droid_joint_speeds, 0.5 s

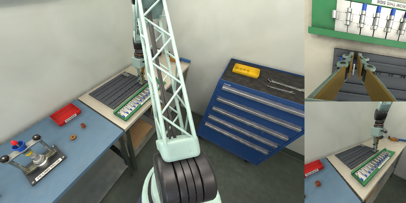R joints 43 50 89 0 41 -45, 667 -589 38, 0 0 -100, -3 100 0, 10. Torso joints 153. Camera 27 144 726, 42 -58 -70, -81 -58 0

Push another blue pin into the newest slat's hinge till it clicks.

[0.04, -0.09, 0.07, 0.00, 0.02, -0.04, 1.00, 0.000]
